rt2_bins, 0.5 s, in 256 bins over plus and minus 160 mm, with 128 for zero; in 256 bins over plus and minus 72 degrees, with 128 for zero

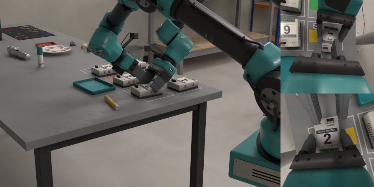R 652 -98 38, 28 68 -68, 92 -39 -1, 70. L 682 -63 86, -29 -68 -67, -92 39 0, 28. Camera -308 1214 563, 57 -75 -33, -79 -61 0

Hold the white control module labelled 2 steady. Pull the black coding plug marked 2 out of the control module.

0 128 128 128 128 128 128 92 128 128 116 128 128 128 179
